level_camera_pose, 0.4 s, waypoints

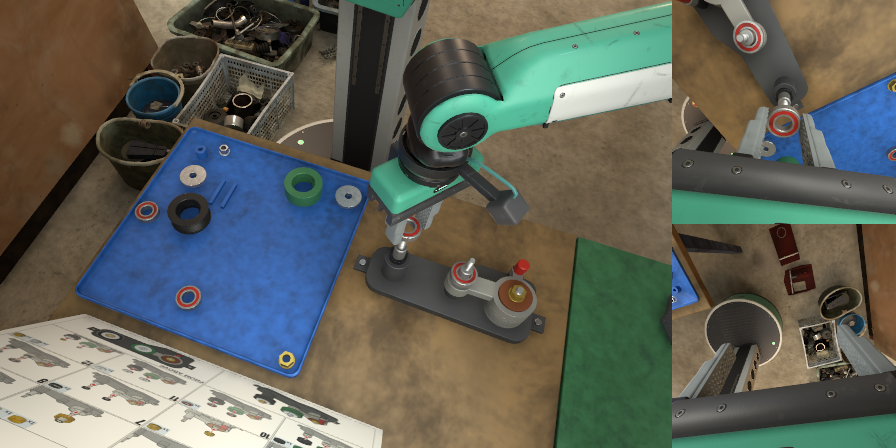R -436 312 689, 1 100 0, -90 0 45, 110. L 108 492 303, 0 100 0, -86 0 -51, 34. Camera 1472, 3 85 52, 100 -4 0
R391578422501600500410500545110 L527623326500600500414500449034

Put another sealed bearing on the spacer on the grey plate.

L527626325500600500414500448000
